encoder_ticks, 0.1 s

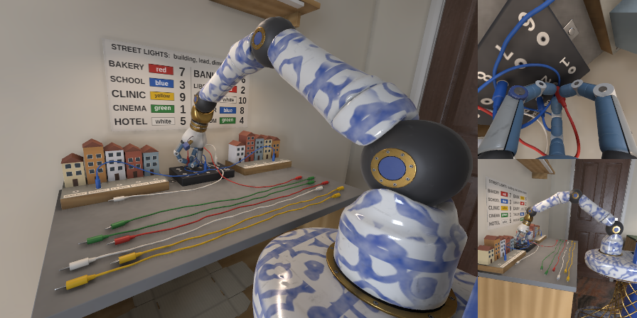R joints 0 49 3 69 5 40 -21, 729 45 48, 35 11 -93, 88 31 37, 8, tips 0 -10 141, 12 5 132, -12 5 132. Torso joints 493. Base. Camera -44 341 279, 80 -55 -25, -56 -83 4
2048,2611,2082,2835,2110,2508,1808,8,0,-10,141,12,5,132,-12,5,132,493,0,0,2048

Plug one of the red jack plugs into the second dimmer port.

2048,2615,2083,2836,2111,2505,1807,0,0,-7,138,-3,0,121,4,0,121,492,0,0,2048
